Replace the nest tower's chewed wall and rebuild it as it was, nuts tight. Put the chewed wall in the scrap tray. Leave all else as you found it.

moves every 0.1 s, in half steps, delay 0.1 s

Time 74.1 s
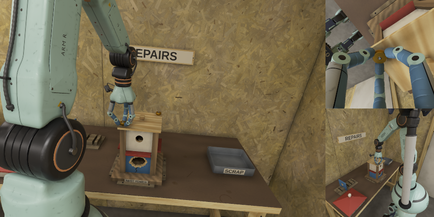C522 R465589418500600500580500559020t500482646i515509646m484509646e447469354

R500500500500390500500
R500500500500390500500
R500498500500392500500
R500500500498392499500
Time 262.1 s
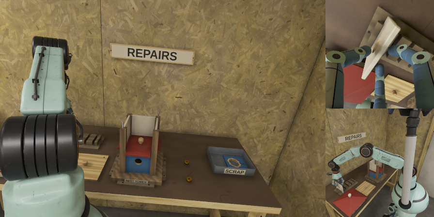C522 R373630479500600500600500496034t500475646i521512647m479513647e408528410

hold
Rt500505500i495497500m504497500
hold
Rt500505500i495497500m504497500
Rt500505500i495497500m505497500
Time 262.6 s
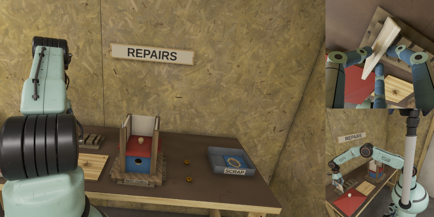C522 R373630479500600500600500496026t500479646i518510647m482510647e408528410

Rt500505500i495497500m505498500
Rt500505500i495497500m505498500
Rt500505500i495497500m505497500
Rt500501500i495497500m505497500
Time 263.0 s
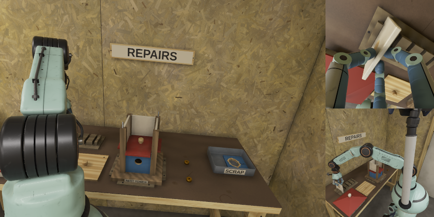C522 R373630479500600500600500496014t500484647i513507647m487508647e408528410

Rt500499500i499499500m505497500
Ri500499499m506496499
Ri501500499m506496499
Rt500502499i498498499m502498499
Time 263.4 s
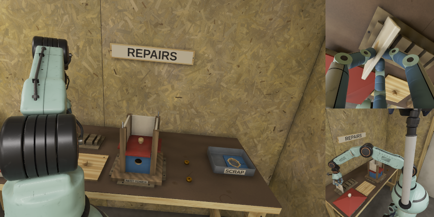C522 R373630479500600500600500496010t500483647i511506647m492506647e408528410

Rt500509496i490494495m508494494
Rt500515493i483490490m515490489
R500496500t500518491i481488487m518488486
R500476500i483489488
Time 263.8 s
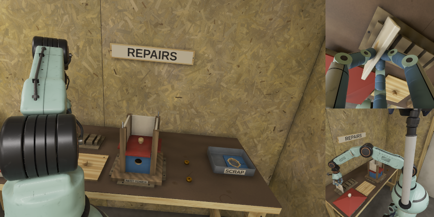C522 R373629479500600500600500496004t500485646i506505645m495505646e408528410

R503452499m517488487
R507422495500506500500i483489487
R516398490500514500500
R535392480499524502500
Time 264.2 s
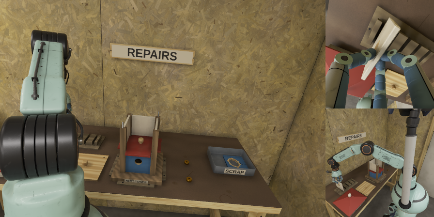C522 R374616479500600501600500492004t500485646i506504645m495504646e411517406

R554396469499534502500
R570402460499540502500
R578416453499540502500
R586424450499540502500
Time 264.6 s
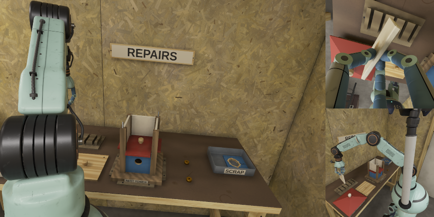C522 R387594472498600501594502467003t500485647i506504645m495504646e421497395

R593432446497540501500
R598438445497540501500i483489488m518488487
R599442443499540502500
R599446443499540502500
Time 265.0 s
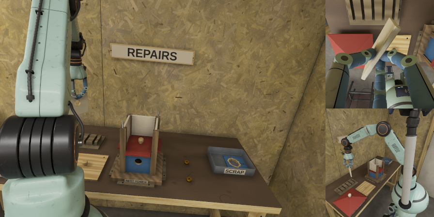C522 R407580460497600502580504441003t500485647i506504645m495504646e434481380

R602452442497540501500
R603456440497540501500
R605458439497542501500
R605462439497540501500
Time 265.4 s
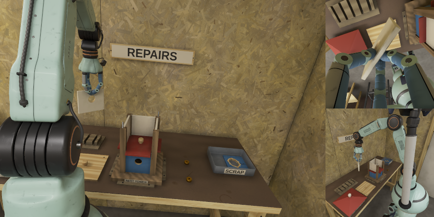C522 R429569447496600503558505419003t500485647i506504645m495504646e442472363

R604464441497540501500
R608466439497542501500
R611470438497540501500
R611476438497540501500
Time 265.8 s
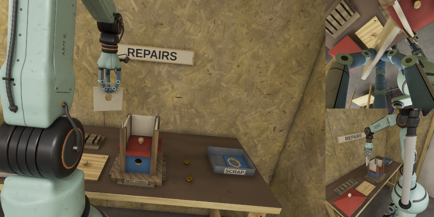C522 R456560432494600503527505404003t500485647i506504645m495504646e445468349

R608484439497540501500
R605494439497536501500
R601506444497530501500
R569526461497520501500
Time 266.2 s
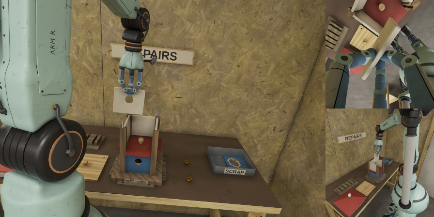C522 R476559420493600504503504400003t500485647i506504645m495504646e445467344

R537542481
R516544495
R505538498499500497500
R501522498
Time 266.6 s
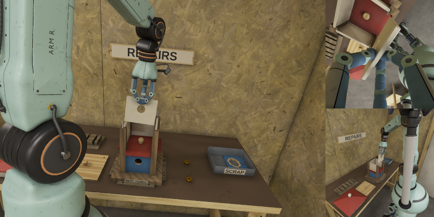C522 R483567416493600503497503400003t500485647i506504645m495504646e447468347

R500506500
hold
hold
R498502504500502500500
R497504505
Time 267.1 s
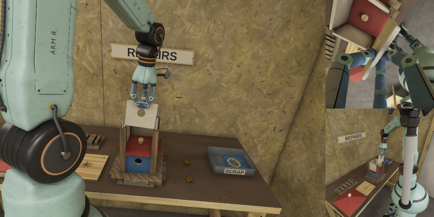C522 R483569416494600503497503400003t500485647i506504645m495504646e447468347

R498508504
R500510500
R500512500
R500512500
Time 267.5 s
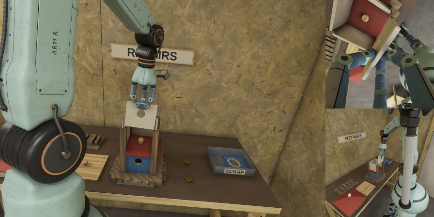C522 R483571417494600503496503400003t500485647i506504645m495504646e448468348

R504508500
R506504501
R504504500
R500508500
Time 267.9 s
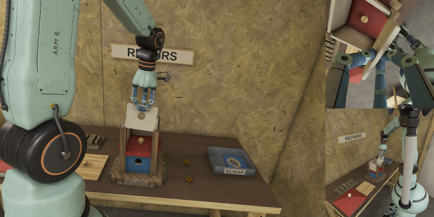C522 R484572417494600503496503400003t500485647i506504645m495504646e449468349

R498510499
R500508500
R500504500
R500502500
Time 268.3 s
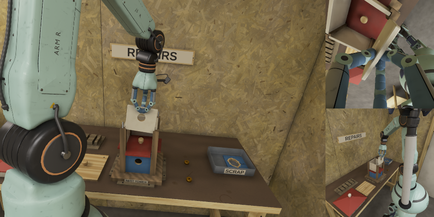C522 R484574417494600503496503400003t500485647i506504645m495504646e449468350

hold
hold
R494514499501500494500
R487530498503500490500
R487536498503500490500
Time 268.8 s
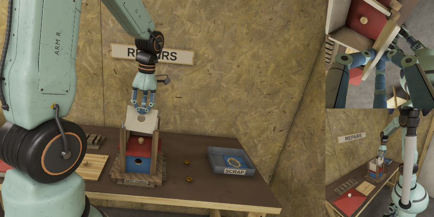C522 R483577417497600504496503400003t500485647i506504645m495504646e448468350

R494538499501500494500
R498548499
R500558500
R500562500
